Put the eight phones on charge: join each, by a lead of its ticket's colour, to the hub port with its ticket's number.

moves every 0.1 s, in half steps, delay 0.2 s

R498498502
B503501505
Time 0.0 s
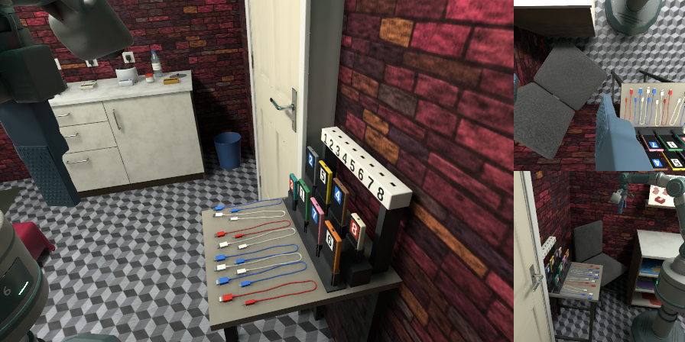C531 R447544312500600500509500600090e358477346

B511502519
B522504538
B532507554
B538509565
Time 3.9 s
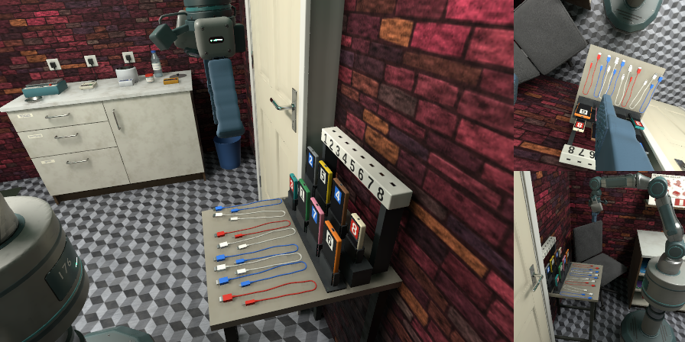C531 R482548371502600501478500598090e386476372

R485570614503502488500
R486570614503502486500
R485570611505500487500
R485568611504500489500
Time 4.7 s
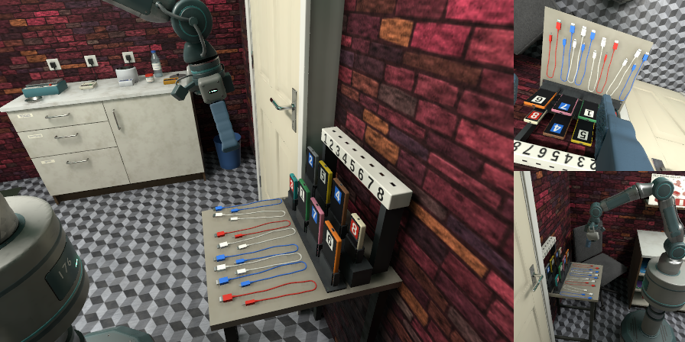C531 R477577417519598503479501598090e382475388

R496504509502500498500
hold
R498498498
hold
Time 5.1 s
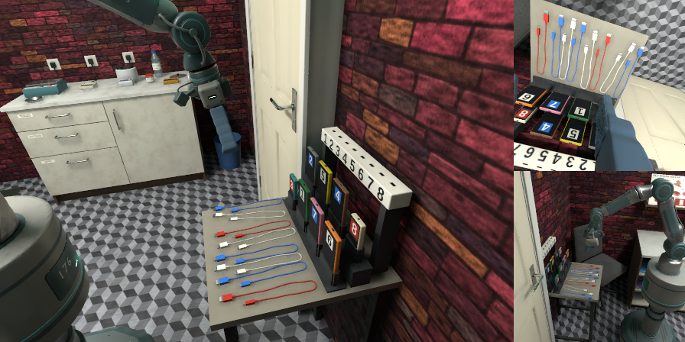C531 R476580421520598504479500598090e382475389

hold
hold
R496494497
hold
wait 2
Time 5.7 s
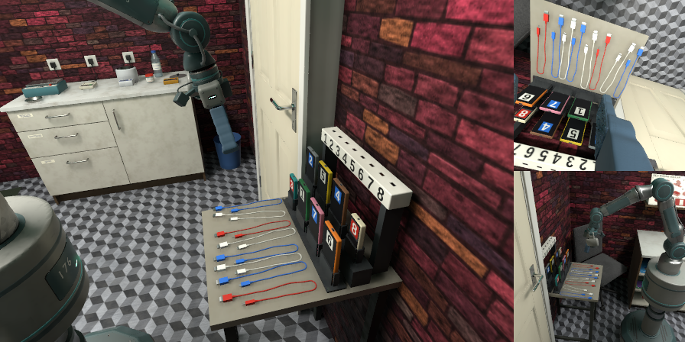C531 R476579421520598504479500598090e382475389

hold
R498502500
R498514500e504520501
R498532500e504538501
R498548498e506550501
R498554498e507550504
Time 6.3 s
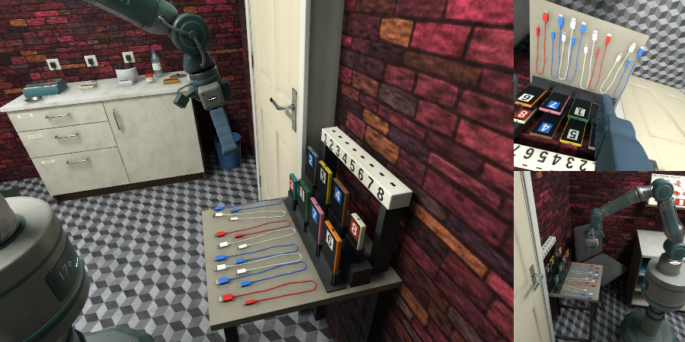C531 R476582421520598504479500598090e382476389

R498550498e506548501
R498544500e504548501
R498538500e502546500
R496532499e500544500
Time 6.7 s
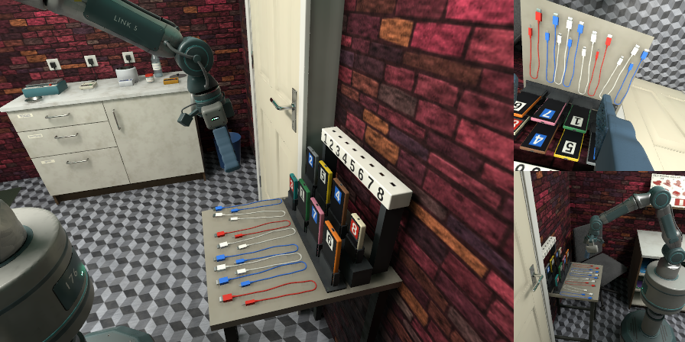C531 R476592421520598504479500598090e383486389

R498518500e498532500
hold
hold
hold
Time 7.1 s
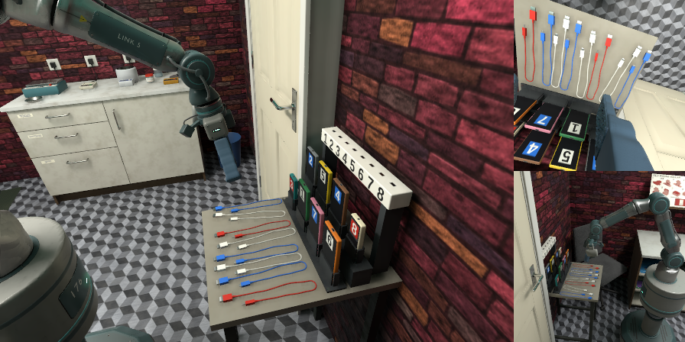C531 R476598421520598504479500598090e382494389

hold
hold
R494514509497482504460
R488534518494462509460
R484558531490438514460
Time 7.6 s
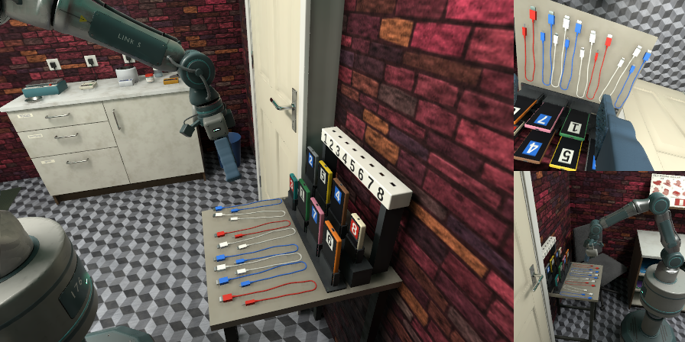C531 R476598421520598504479500598090e382494389

R481570538488424517460
R478578543486414520477
R478580545486410522500
R478582542486408522500
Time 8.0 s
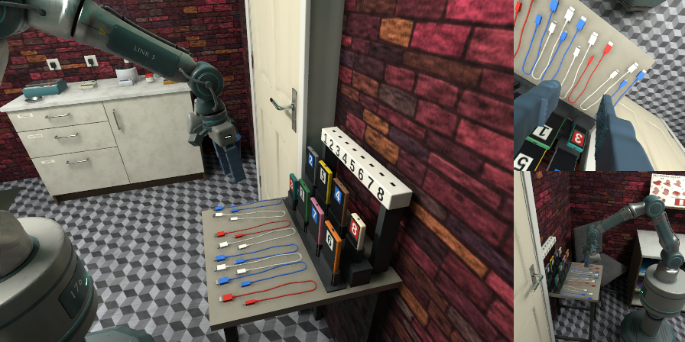C531 R474608426510599504444502583050e389499393

R477582542486408521500
R479580540487410521500
R478580540486414520500
R484588535489432516500
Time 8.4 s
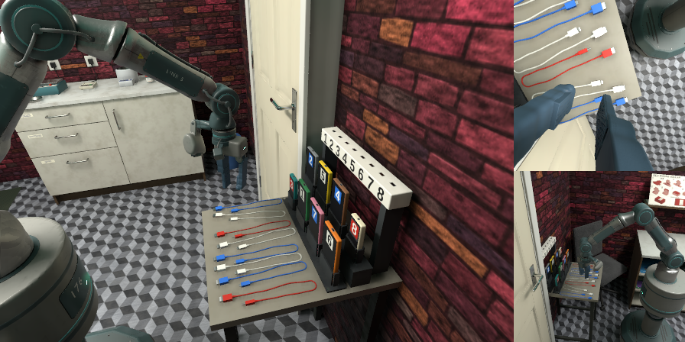C531 R470625435495600495406497534033e400510403

R486594530492454510500
R492584515498478504500
R494564507
R499532498
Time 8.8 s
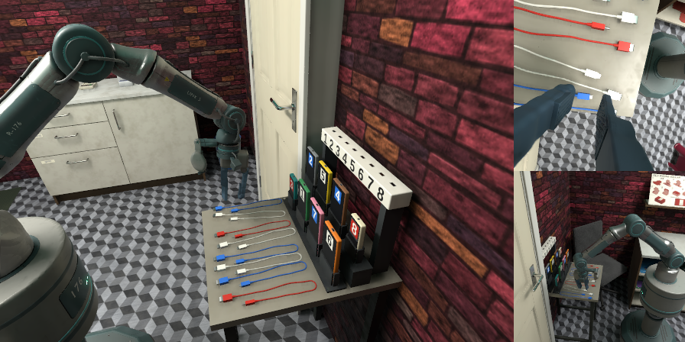C531 R466646443488598482402485485033e409526416

R499510498
hold
hold
hold
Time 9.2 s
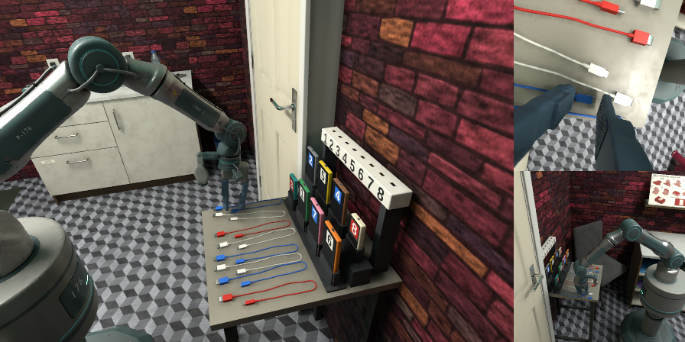C531 R466652444489598482402486484033e410529417

R500504500500496500500
R500512500500494502500
R500516500500494502500
R498514499
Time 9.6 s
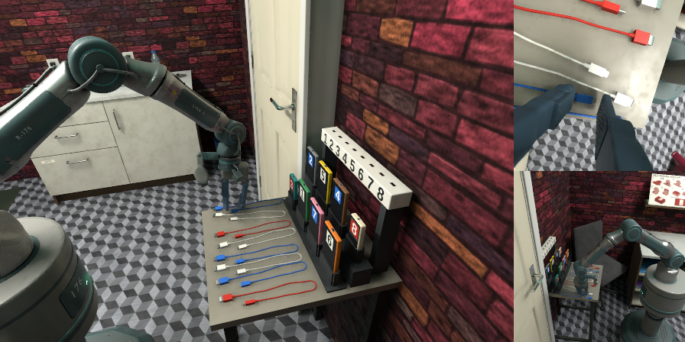C531 R466653444489598482403486483033e410529417

R498512499
R497510497
R497508497
R497508497500500500491
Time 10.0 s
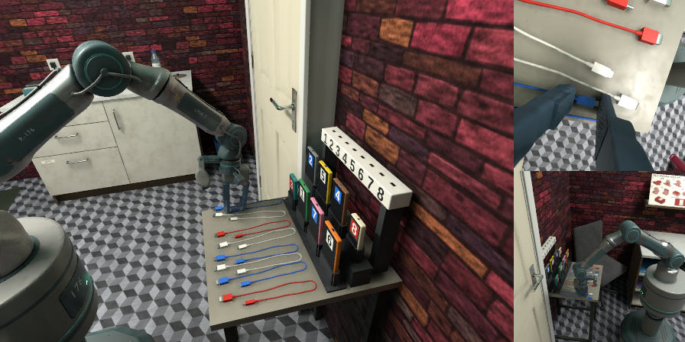C531 R467655444489598482403486481032e411531418

hold
hold
hold
R495504495499498502500
